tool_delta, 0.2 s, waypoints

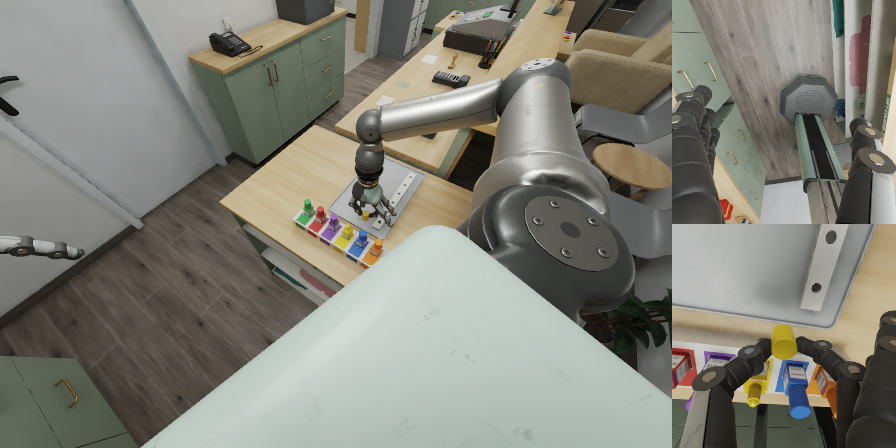R 102 619 444, 7 100 -3, 94 -7 -33, 18, tips 0 -19 144, 23 91 139, 0 17 146, -23 89 140. L -481 323 108, 0 100 0, 79 0 62, 126, tips 0 76 145, 23 -74 147, 0 -74 147, -23 -74 147. Base. Head -38 57. Camera 1577, 0 84 54, 100 0 0

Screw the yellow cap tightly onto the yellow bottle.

R462484469499506409486t500516494i500495503m500476489r500494504 L500500500500500500500 B501500500
